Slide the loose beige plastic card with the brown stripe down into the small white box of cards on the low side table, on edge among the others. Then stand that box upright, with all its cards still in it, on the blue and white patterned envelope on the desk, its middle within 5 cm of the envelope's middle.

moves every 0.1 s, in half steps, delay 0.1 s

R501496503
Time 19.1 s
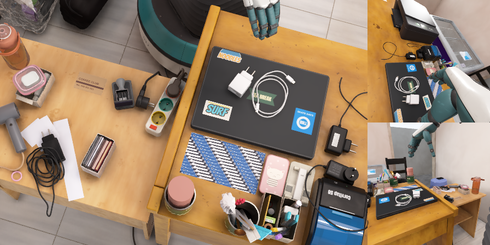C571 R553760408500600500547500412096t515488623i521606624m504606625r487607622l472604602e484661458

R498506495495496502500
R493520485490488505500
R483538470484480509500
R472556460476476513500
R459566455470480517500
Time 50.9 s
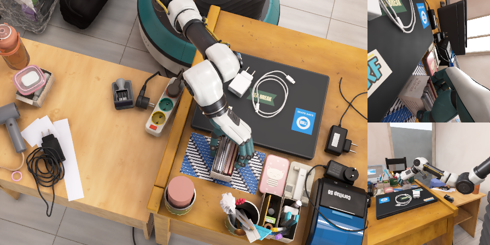C571 R540816339485580441597500474050t516511624i522576625m504576626r488575622l472572609e506799445

Rt500491500i500512500m500512500r500513500l500515500
Rt500488500i500515500m500515500r500516500l500520498
Rt500494500m500511500
Rt499499500
hold
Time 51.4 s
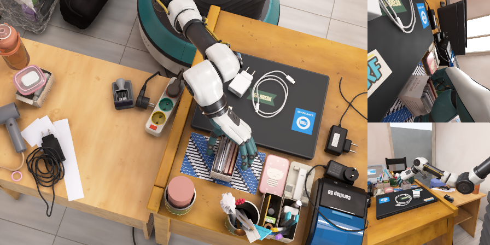C571 R540816339485580441597500474076t516500624i522592625m504591626r488592622l472593608e506799445

hold
R500490504t500501500
R502478507
R505460517
R506440525
R509430540
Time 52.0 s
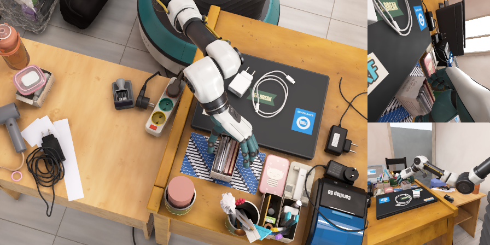C571 R540811341485580441597500474075t515502624i522592625m504592626r488592622l472594608e505799445

R515426557
R520430567
R520434567
R515446557
R512460543
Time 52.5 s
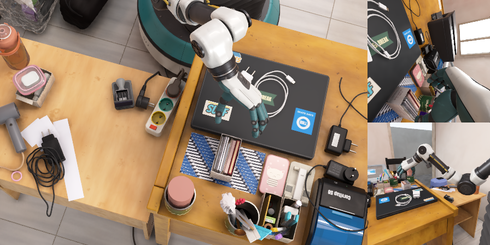C571 R544793357485579441597500474075t515502624i522592625m504592626r488592622l472594608e506801448

R507474526
R504486512
hold
hold
hold
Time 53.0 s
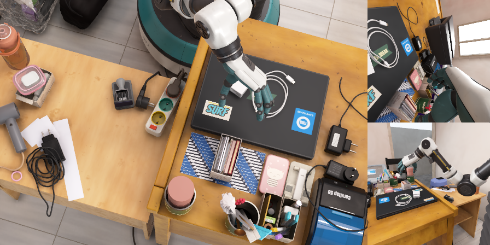C571 R545789361485580441597500474075t515502624i522592625m504592626r488592622l472594608e507801448

hold
hold
hold
hold
hold
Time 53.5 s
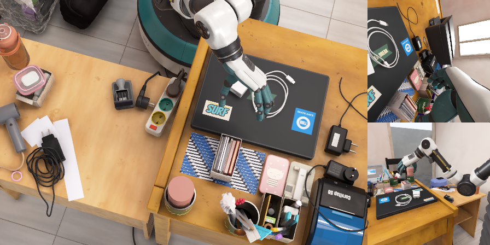C571 R545789361485580441597500474075t515502624i522592625m504592626r488592622l472594608e507801448

hold
hold
hold
hold
hold
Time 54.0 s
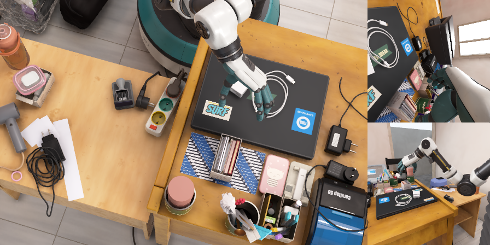C571 R545789361485580441597500474075t515502624i522592625m504592626r488592622l472594608e507801448

done
